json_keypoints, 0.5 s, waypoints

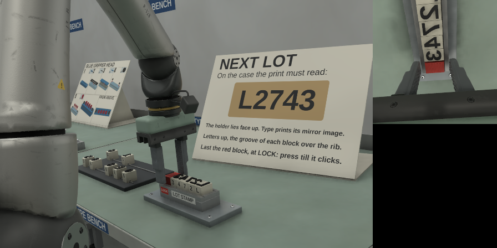R 382 213 907, 0 0 -100, -100 1 0, 44. Camera -65 -405 1150, 61 77 -19, 76 -64 -10
{"arm": {"points": [381.6, 213.3, 1026.8, 413.7, 212.8, 906.8, 349.9, 213.2, 906.8]}}

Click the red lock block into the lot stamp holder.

{"arm": {"points": [381.7, 206.7, 1073.1, 413.7, 206.2, 953.2, 349.9, 206.5, 953.1]}}
